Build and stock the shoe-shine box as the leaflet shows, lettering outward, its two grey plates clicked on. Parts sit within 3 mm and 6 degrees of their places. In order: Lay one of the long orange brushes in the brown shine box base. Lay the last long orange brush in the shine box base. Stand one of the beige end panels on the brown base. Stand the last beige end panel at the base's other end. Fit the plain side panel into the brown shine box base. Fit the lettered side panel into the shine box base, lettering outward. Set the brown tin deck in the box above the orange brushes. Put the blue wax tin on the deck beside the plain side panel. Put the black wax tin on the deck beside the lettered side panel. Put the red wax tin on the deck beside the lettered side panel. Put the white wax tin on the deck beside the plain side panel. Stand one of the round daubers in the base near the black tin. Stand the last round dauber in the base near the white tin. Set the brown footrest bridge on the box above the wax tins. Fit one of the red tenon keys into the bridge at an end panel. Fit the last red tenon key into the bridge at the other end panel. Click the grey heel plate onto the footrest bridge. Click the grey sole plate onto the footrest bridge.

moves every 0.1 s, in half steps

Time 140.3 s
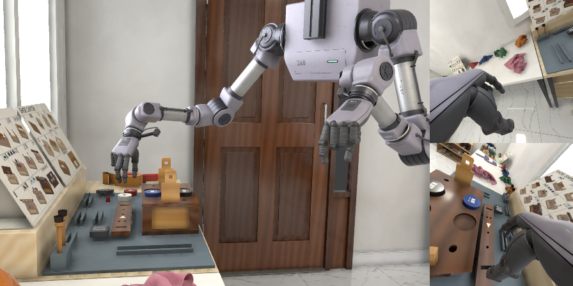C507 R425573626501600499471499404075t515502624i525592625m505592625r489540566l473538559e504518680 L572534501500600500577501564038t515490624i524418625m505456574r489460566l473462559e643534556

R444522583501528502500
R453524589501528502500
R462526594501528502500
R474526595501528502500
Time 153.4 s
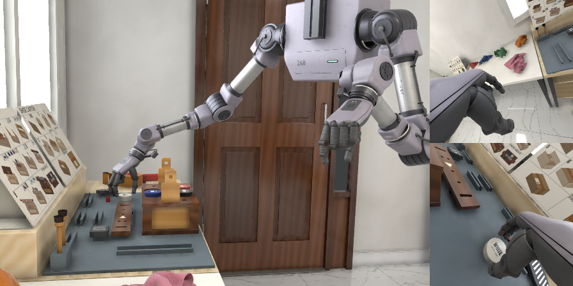C507 R414597669500600500423500436061t515509624i524584625m505585625r489540566l473537559e504514689 L572534501500600500577500564038t515490624i524418625m505456574r489460566l473462559e642534556

R500514500t500504500i500495500m500495500
R501508502t500504500i500495500m500495500
R500504500t500504500i500495500m500495500
Rt500504500i500495500m500495500
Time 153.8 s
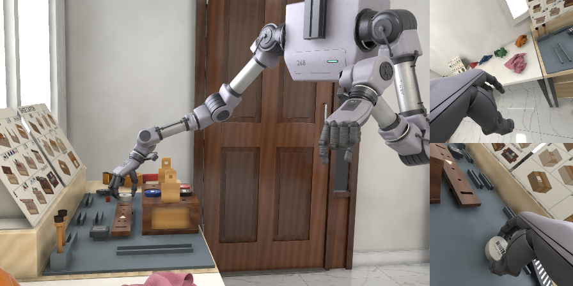C507 R414600669499600499423499436050t515514624i523578625m505578625r489540566l473537559e503514687 L572534501500600500577500564038t515490624i524418625m505456574r489460566l473462559e642534556

Rt500499500i500499500m500495500
Rt500503500i500499500m500499500
Rt501513499i500495500m500496499r500500498l500500498
Rt502522497i499491499m500493498r500500497
Rt502522496i499489498m500490497r500500497l500500497
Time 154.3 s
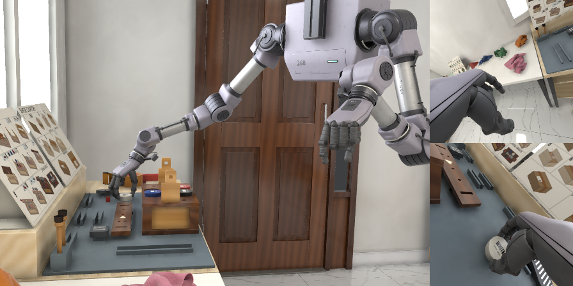C507 R414600669499600499423499436046t515515625i523577626m505577625r489540564l473538558e503514687 L572534501500600500577500564038t515490624i524418625m505456574r489460566l473462559e642534556

Rt502523496i499487498m500488497r500500497
R500498500r500500497l500500498
R500490500r500500497l500500498
R499478496t501523495r500501497l500500498
